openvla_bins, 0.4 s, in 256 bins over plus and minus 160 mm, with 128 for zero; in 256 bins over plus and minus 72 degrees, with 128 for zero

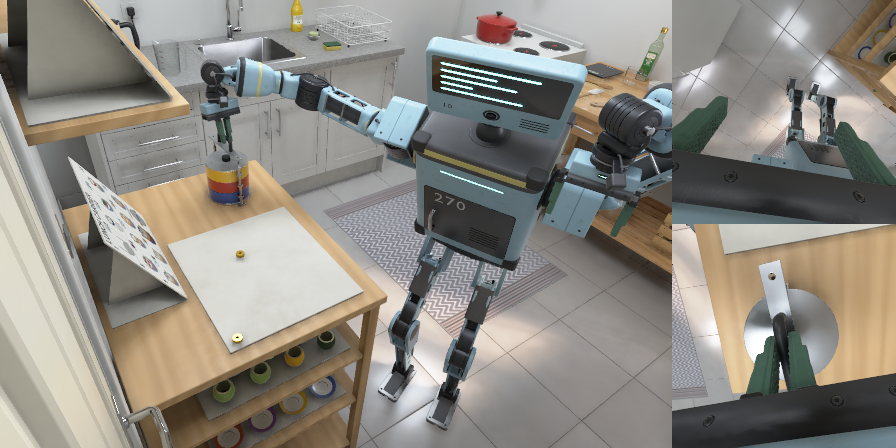R -353 -274 1536, 10 88 46, -78 36 -52, 11. L 481 -12 930, -6 79 61, -85 -37 39, 110. Base. Camera 970, 6 -79 -62

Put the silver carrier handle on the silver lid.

127 137 135 128 128 128 0 128 128 128 128 128 128 255 128 128 128
